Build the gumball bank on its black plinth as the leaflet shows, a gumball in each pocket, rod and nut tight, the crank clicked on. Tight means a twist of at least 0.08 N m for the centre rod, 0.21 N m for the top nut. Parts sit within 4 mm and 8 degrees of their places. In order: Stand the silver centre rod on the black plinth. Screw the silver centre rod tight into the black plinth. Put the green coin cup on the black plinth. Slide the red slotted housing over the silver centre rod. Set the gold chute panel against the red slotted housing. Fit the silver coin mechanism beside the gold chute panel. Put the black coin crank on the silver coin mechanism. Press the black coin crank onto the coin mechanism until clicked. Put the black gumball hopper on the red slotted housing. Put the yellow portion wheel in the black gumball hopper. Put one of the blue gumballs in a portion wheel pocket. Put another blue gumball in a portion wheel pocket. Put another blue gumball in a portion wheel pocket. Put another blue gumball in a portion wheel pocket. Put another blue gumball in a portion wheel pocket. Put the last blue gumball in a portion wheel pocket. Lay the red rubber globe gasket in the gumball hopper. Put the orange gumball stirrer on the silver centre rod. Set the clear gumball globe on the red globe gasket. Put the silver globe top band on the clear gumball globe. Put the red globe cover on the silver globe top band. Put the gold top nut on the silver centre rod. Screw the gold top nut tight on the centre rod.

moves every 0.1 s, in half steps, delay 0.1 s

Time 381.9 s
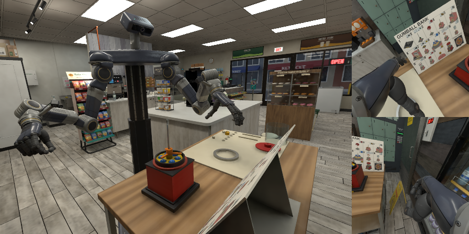C514 R393561382553584490525474407008t517531606i518564608m507543574r490540566l479539559e372559478 L552550426483597485433499574096t515532611i521375612m504374613r487374609l470379588e540546517

R599498516495496494500 L583508558502484496500m500500499
R599498519495496494500 L583508558503484497500
R599496519495496494500 L583510558503484497500
R598496517494496492500 L583510558503484497500e503500531
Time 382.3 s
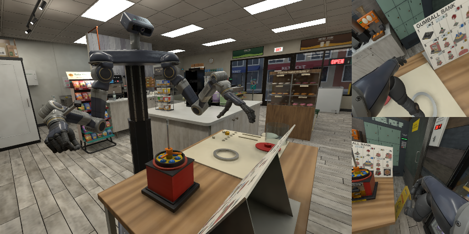C514 R416560386557582489527469409008t517531606i518564608m507543574r490540566l479539559e381562483 L571552439487598485425500566096t515532611i521375612m504374612r487374609l470379588e539548524

R598498517494496492500 L583508558500484497500e507496530
R598498517495496494500 L581508560500484497500
R596496518495496494500 L580510558503482497500
R592496517495496494500 L582508557503482497500
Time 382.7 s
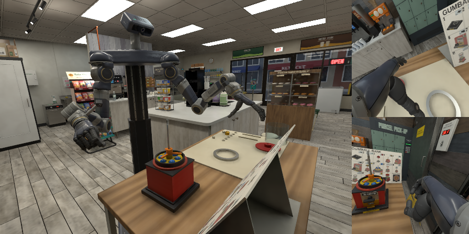C514 R438559389561578488528465411008t517531606i518564608m507543574r490540566l479539559e386564487 L590554452490598485417500556096t515532611i521375612m504374612r487374609l470379588e540547530

R577498514495498494500 L582508557503484497500
R557498512498498494500 L580508558502484496500e514488520
R529498507 L580508558502484496500e515486518
L580508558502482496500e516484513
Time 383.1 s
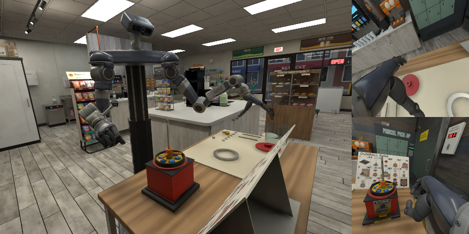C514 R452559392564576488528462412008t517531606i518564608m507543574r490540566l479539559e388564487 L609557464493599486411500545096t515532611i521375612m504374612r487374609l470379588e543545534

L579508557502482499500e519480510
R496500501 L579508557502484499500
L580508558502484496500
L580508558502482496500
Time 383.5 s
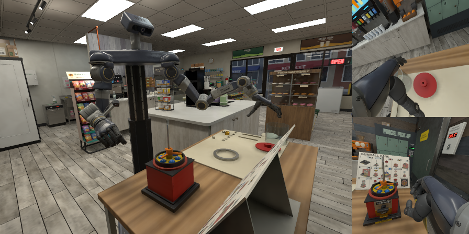C514 R452559391564576488528462412008t517531606i518564608m507543574r490540566l479539559e388564487 L627559477496599486406501533096t515532611i521375612m504374612r487374609l470379588e547540536

L582508557503482497500
L580508555503484497500
L579506557503484497500e531458500
L576506553502484496500e531456497
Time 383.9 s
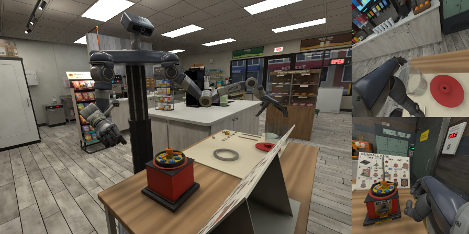C514 R452559391564576488528462412008t517531606i518564608m507543574r490540566l479539559e388564487 L646562490498599488402501521096t515532611i521375612m504374612r487374609l470379588e554532536

L563504547502486496500e528460492
L544504534503490497500
L523500518
L505498503500498497500
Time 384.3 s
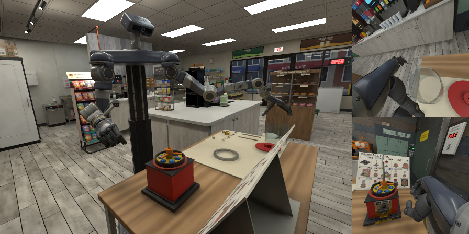C514 R452559391564576487528462412008t517531606i518564608m507543574r490540566l479539559e388564487 L657563498500599489401501514096t515532611i521375612m504374612r487374609l470379588e558525535

hold
hold
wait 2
R496500501 L496498501
R493500501 L494498500
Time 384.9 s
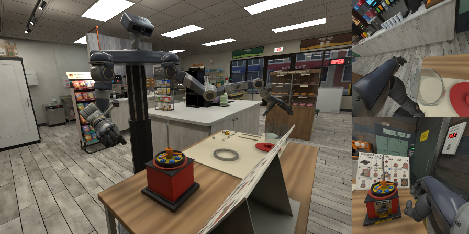C514 R451559391564576487528462412008t517531606i518564608m507543574r490540566l479539559e388564487 L657563497501599489401502513096t515532611i521375612m504374612r487374609l470379588e558525535

L494496500
R496500501
hold
hold
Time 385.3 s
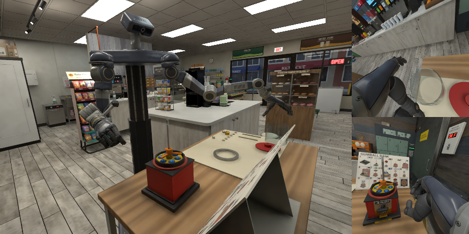C514 R451559391564576488528462412008t517531606i518564608m507543574r490540566l479539559e388564487 L657563497501599489401502513096t515532611i521375612m504374612r487374609l470379588e558526535

L493516488
L488534473
L487546469501500502500
L490550472
